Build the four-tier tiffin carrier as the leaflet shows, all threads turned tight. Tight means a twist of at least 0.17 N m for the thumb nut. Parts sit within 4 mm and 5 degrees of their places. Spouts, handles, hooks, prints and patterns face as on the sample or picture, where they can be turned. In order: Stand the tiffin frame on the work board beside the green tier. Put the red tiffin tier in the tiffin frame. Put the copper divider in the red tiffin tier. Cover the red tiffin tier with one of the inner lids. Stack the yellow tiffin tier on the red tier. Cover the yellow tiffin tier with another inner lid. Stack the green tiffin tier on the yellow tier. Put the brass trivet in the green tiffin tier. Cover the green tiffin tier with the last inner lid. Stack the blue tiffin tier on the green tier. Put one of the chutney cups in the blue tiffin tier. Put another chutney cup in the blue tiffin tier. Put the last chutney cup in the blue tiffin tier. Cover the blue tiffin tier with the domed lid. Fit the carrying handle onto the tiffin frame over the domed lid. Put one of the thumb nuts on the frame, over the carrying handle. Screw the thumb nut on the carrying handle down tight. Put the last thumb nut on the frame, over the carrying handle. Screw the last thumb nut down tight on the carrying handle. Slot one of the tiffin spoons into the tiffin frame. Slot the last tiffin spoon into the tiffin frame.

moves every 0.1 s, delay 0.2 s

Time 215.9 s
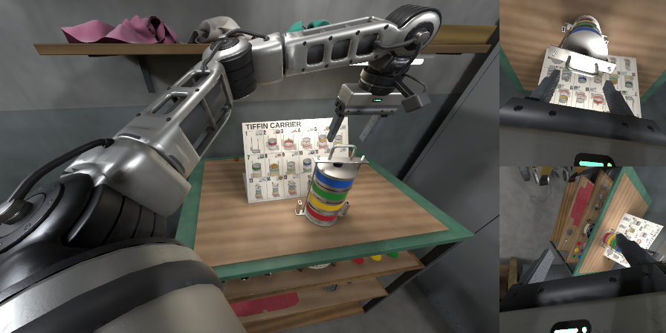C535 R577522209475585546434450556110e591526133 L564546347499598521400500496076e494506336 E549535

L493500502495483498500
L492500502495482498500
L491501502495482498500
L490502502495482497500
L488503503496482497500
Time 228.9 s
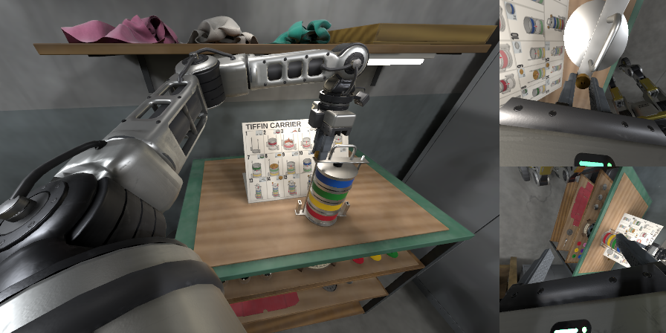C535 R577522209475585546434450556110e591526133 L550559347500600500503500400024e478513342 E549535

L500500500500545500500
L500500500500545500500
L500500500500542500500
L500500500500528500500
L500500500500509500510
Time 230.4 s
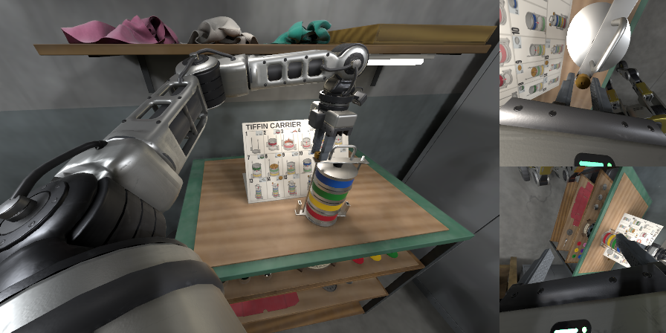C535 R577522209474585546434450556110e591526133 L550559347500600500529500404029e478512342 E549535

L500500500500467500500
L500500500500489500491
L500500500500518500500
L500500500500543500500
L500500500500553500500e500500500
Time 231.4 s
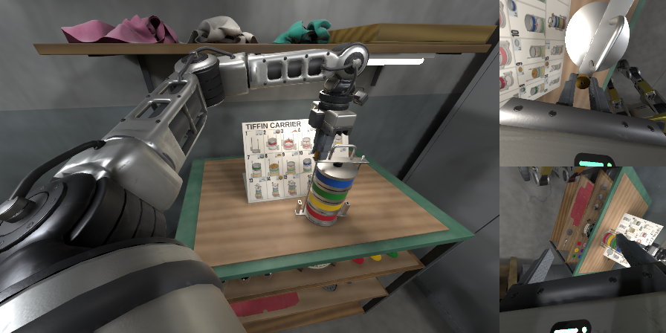C535 R577521209475585546434450556110e591526133 L550559347500600500505500400023e478512342 E549535

L500499500500555500500
L500499500500551500500
L500499500500533500500e500499500
L500499500500511500510
L500499500500482500506
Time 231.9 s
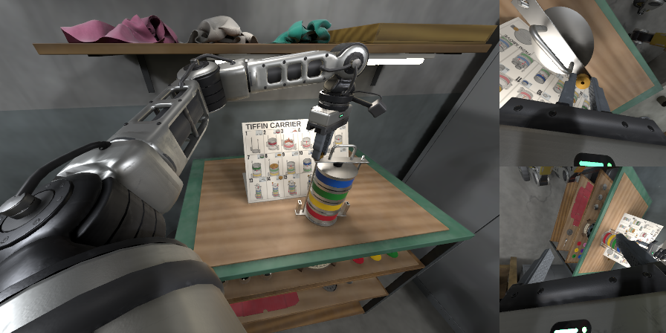C535 R577521209474585546434450556110e591526133 L550559347500600500418500443023e478515343 E549535

L500499500500457500500
L500500500500447500500
L500501500500446500500
L500501500500446500500e499494498
L500500500500446500500
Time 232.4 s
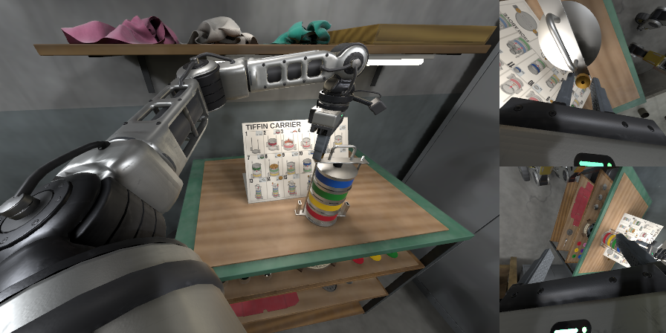C535 R577522209475585546434450556110e591526133 L550559347500600500448500415029e478514342 E549535

L500499500500445500500
L500500500500445500500
L500500500500446500500
L500500500500449500500
L500500500500466500500e500495499
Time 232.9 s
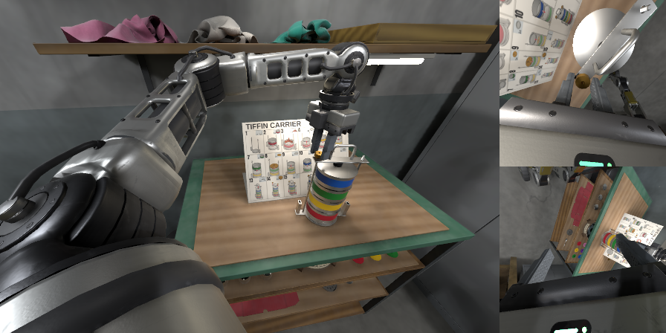C535 R577521209475585546434450556110e591526133 L550558347500600500548500412029e478511342 E549535

L500500500500486500500
L500500500500496500500
hold
hold
L500500500500524500491
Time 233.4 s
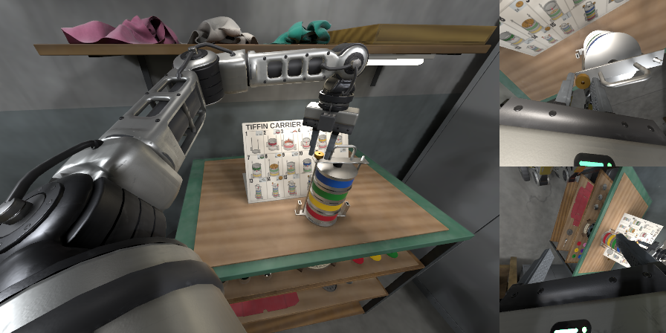C535 R577522209475585546434450556110e591526133 L550559347500600500586500448029e478510341 E549535

L500500500500547500500
L500500500500554500500
L500500500500554500500
L500500500500554500500e500501500
L500500500500554500500
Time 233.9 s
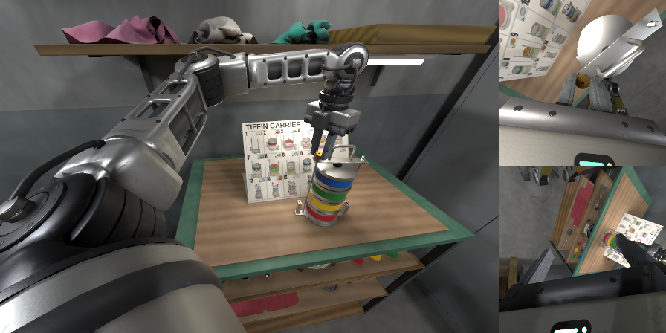C535 R577522209474585546434450556110e591526133 L550559347500600500545500411024e478512342 E549535

L500500500500554500500
L500500500500555500500
L500500500500555500500
L500500501500551500500
L500500501500533500500
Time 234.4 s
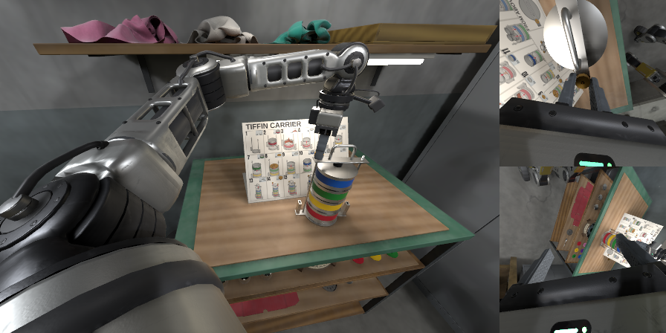C535 R577522209475585546434450556110e591526133 L550559347500600500446500416024e478514342 E549535

L500500501500510500510
L500500500500481500505e499495499
L500500500500458500500
L500500500500448500500
L500500500500446500500
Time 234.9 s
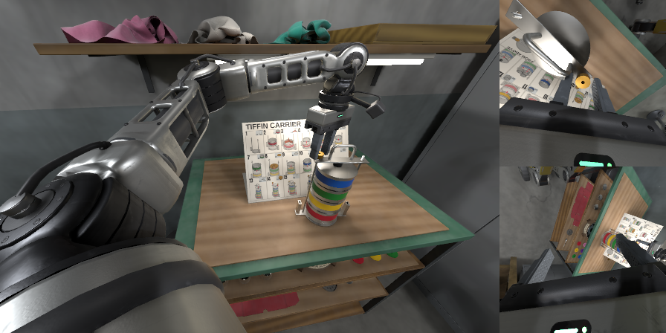C535 R577522209475585546434450556110e591526133 L550559347500600500419500441029e478514342 E549535

L500500500500445500500
L500500499500445500500
L500500500500446500500e499493498
L500500500500446500500
L500500500500446500500
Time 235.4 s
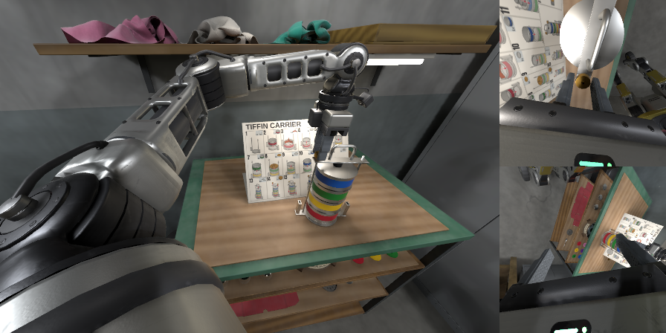C535 R577522209475585546434450556110e591526133 L550559347500600500508500400029e478513342 E549535

L500500500500449500500
L500500500500466500500
L500500500500489500491
L500500500500519500500
L500500500500543500500
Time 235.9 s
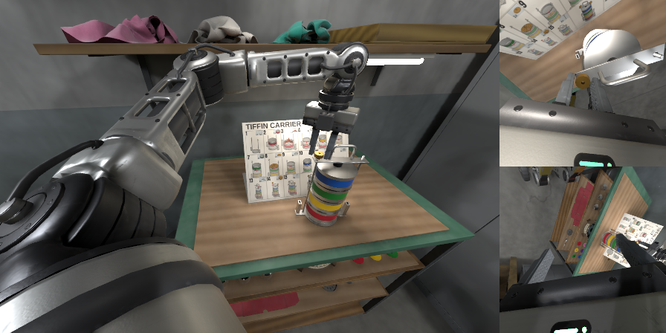C535 R577522209475585546434450556110e591526133 L550559347500600500583500445029e478510342 E549535

L500500500500553500500e500503501
L500500500500554500500
L500500500500555500500
L500500500500555500500
L500500500500554500500e500501500
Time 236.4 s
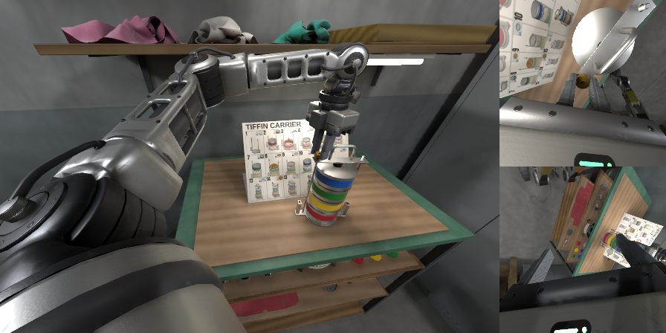C535 R577522209475585546434450556110e591526133 L550559347500600500526500403023e478512342 E549535

L500500500500554500500
L500500500500555500500
L500500500500551500500
L500500500500533500500
L500500500500511500506
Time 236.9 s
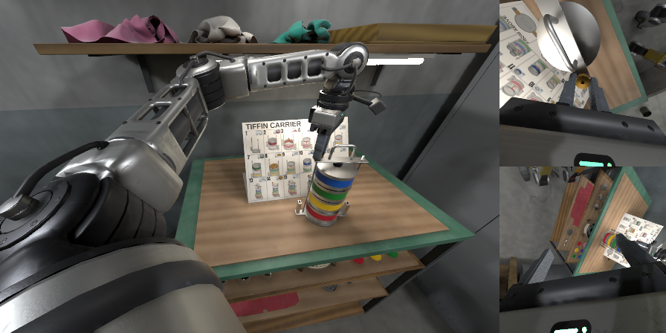C535 R577521209474585546434450556110e591526133 L550559347500600500429500429023e478514342 E549535

L500500500500482500500
L500500500500457500500
L500500500500447500500e499494499
L500500500500446500500
L500500500500446500500
